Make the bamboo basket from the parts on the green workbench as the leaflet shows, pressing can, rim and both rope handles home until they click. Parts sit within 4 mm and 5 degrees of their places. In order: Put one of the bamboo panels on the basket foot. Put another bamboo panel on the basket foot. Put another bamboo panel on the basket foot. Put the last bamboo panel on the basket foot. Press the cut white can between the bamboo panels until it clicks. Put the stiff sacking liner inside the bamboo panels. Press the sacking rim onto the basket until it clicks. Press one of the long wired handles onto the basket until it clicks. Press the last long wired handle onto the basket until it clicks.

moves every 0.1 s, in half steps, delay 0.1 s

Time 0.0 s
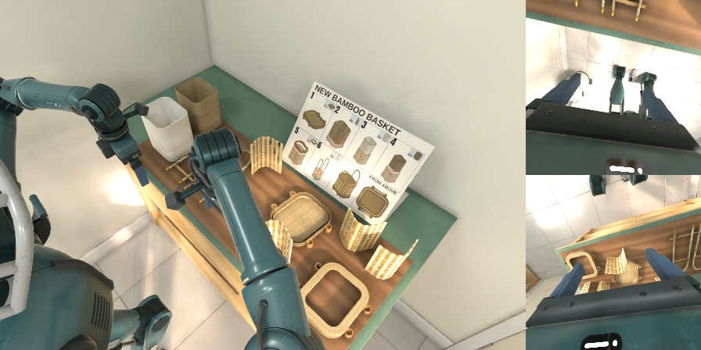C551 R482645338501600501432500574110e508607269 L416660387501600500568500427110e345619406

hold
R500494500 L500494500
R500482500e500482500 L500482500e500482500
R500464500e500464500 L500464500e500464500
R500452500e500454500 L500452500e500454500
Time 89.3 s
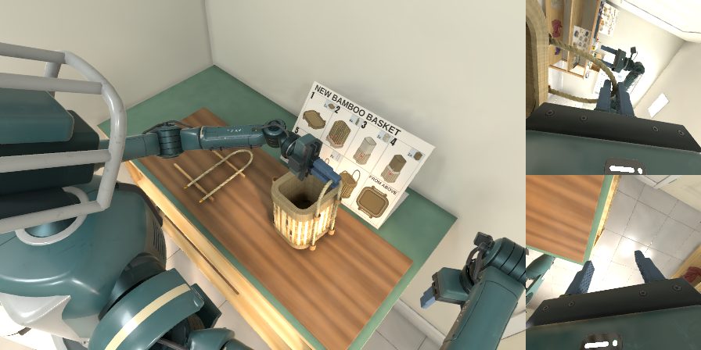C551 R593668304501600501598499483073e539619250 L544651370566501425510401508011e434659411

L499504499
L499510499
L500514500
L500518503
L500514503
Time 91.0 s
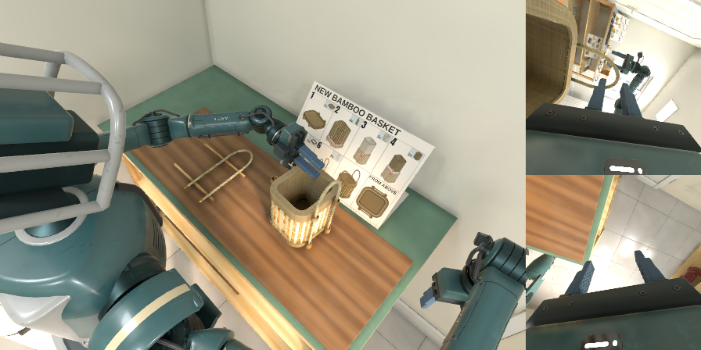C551 R593668304501600501598500483073e539619250 L534655384567517427521402497027e424657419

L436546610544480544500
L434552614541472547500
L434554614538464549500
L436560610531454550500
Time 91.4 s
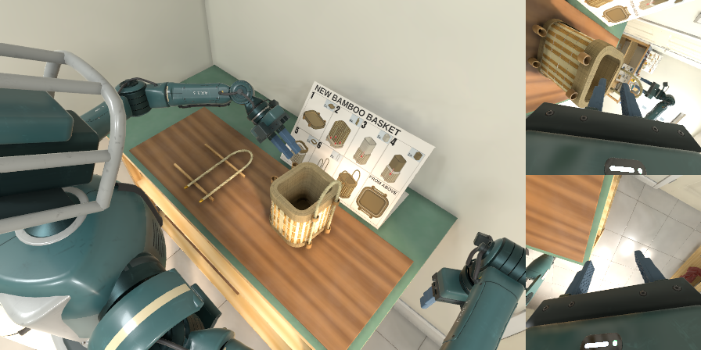C551 R593668304501600501598499483073e539619250 L518666410564562455558422476027e408635434

L439566604525448550500
L442572596521442549500
L445574590514440547500
L446572583507436545500
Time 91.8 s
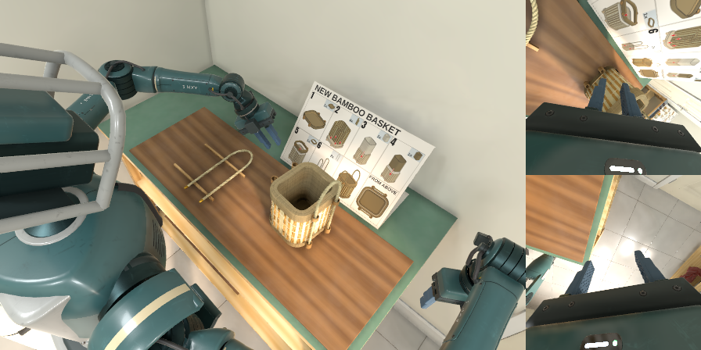C551 R593668304501600501598499483073e539619250 L507679429551585487585448492027e404627435

L447572578503434544500
L448570573497434541500
L451568568493434539500e540508487
L451566562490434536500e546514484
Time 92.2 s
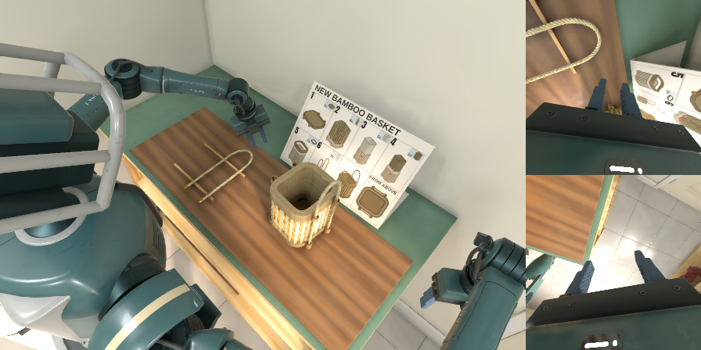C551 R593668304501600501598499483073e539619250 L494696447520598505589480542027e411626433

L457560554489440532500
L468546539489454524500
L479530525491470514500
L491514511497486506500
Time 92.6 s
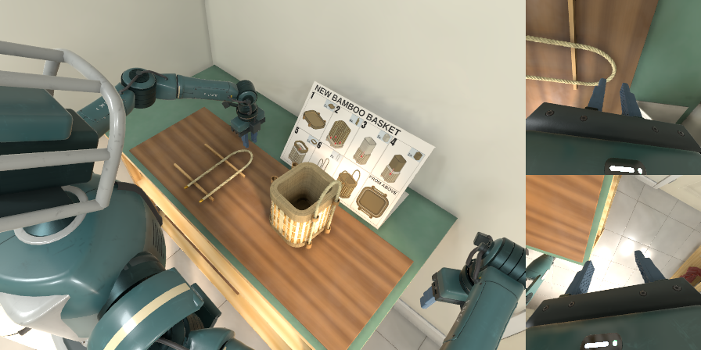C551 R593668304501600501598499483073e539619250 L487706456501600500570499571027e419631430

hold
hold
L500498500500500500500
hold
hold
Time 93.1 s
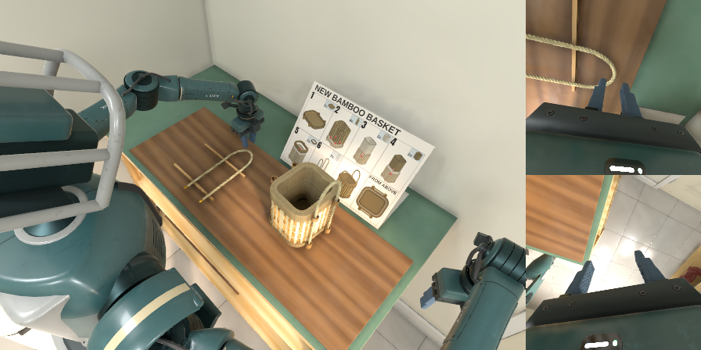C551 R593668304501600501598499483073e539619250 L486707456500600500569500572027e419631430

hold
L500514503
L498532504
L497554503500498500500
L497566503
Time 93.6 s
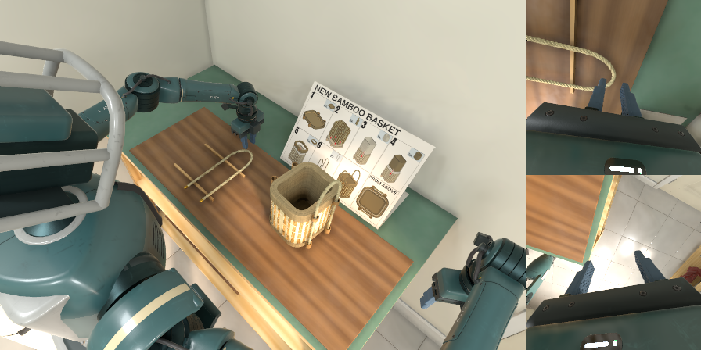C551 R593668304501600501598499483073e539619250 L486711457500600500569500573027e420635429

L499554501
L500532500
L500512500
hold
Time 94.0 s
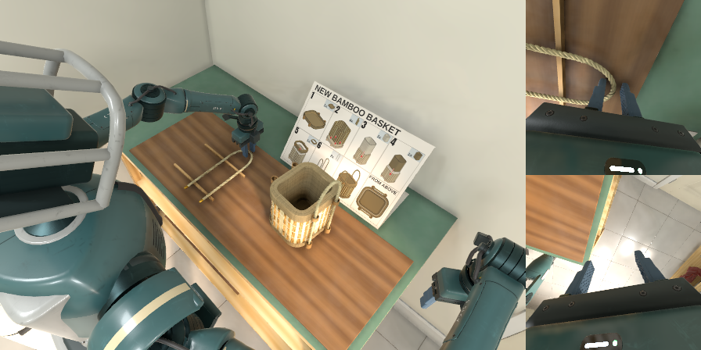C551 R593668304501600501598499483073e539619250 L486721457500600500568500573027e422640427

hold
L500500500500500500474
hold
hold
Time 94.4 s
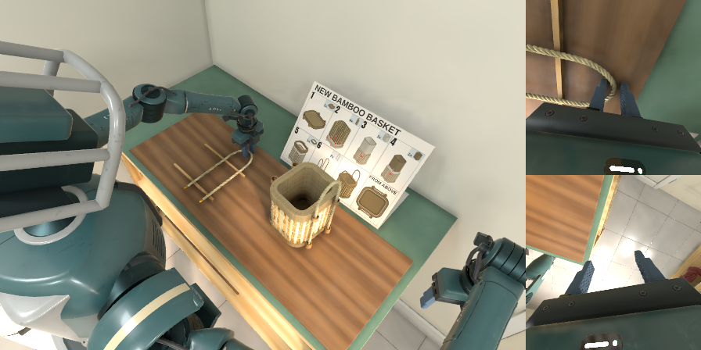C551 R593668304501600501598499483073e539619250 L486721457500600500568500573015e422640427

hold
hold
hold
L500498500
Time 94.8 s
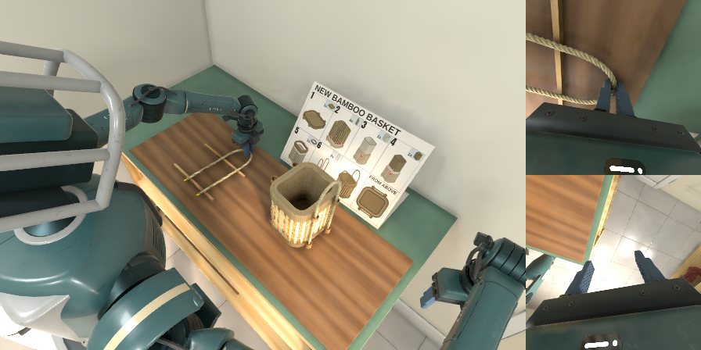C551 R593668304501600501598499483073e539619250 L486721457500600500568500573010e422640427

L500484500
L500466500
L499456501
L500458500
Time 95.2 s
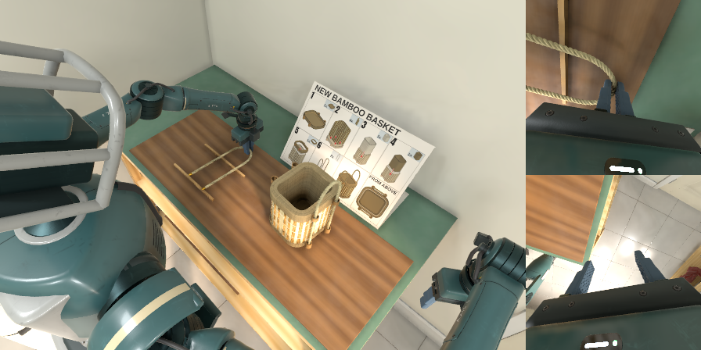C551 R593668304501600501598499483073e539619250 L486716457500600501568499573010e421638428

L500476500
hold
L500500500
hold
hold
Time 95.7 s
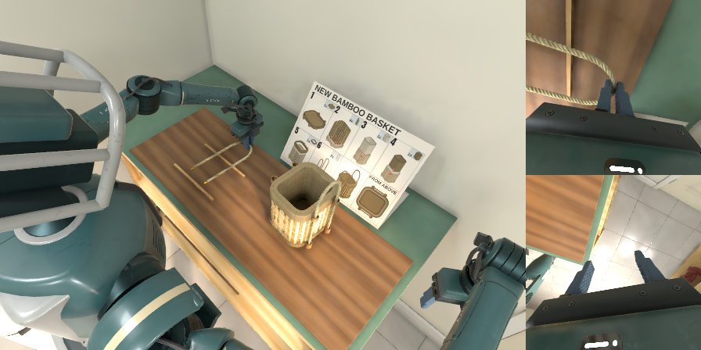C551 R593668304501600501598499483073e539619250 L486712457500600500568500573009e420634429

L504486493503506494500
L509468486507514487500
L518440475515526478500
L527418464519536468500
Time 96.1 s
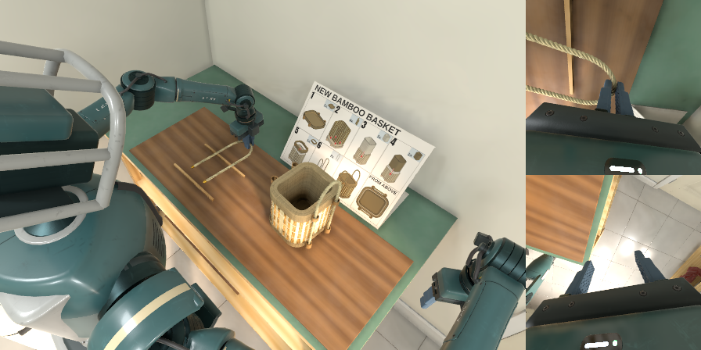C551 R593668304501600501598500483073e539619250 L487707455507600504573492568009e416632431

L533402456520544462500
L534398452517546459500
L534396449514546457500e436464511
Re500502500 L534394446510546455500
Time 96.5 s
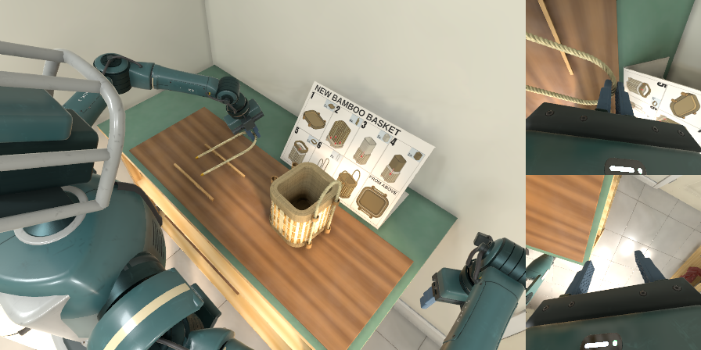C551 R593668304501600501598500483073e539619250 L494686446537592512584461539009e402623436

L534394446507546455500
L534390446503546453500
L531396443497546453500
L531392443494546453500
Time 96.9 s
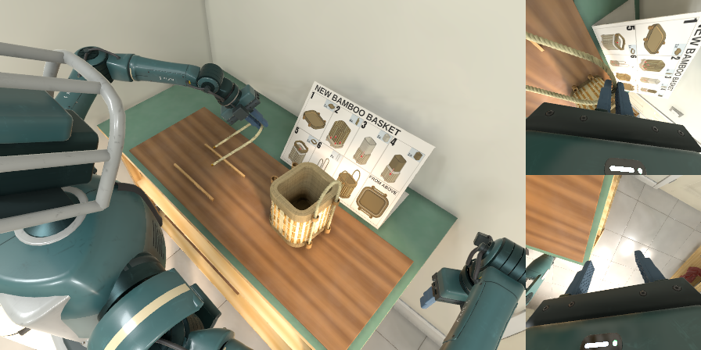C551 R593668304501600501598500483073e539619250 L502661433571570495571429506009e389619437

L530390442492546453500
L529388440487546454500
L526390440484546457500
L525390439482546457500
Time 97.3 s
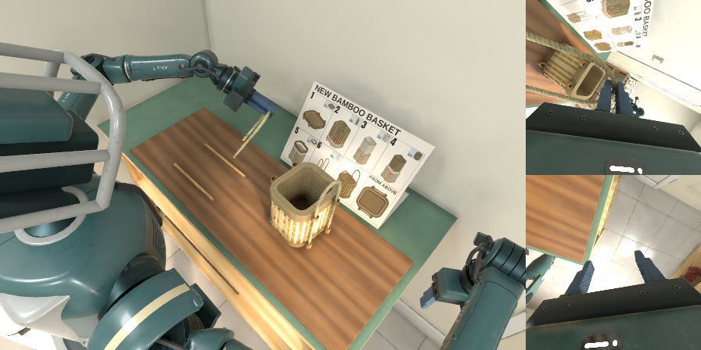C551 R593668304501600501598499483073e539619250 L508640422583546468547412494009e387624437

L522388438477546458500
L519388441474546461500
L514400448474542467500
L513418458477534472500e566512485
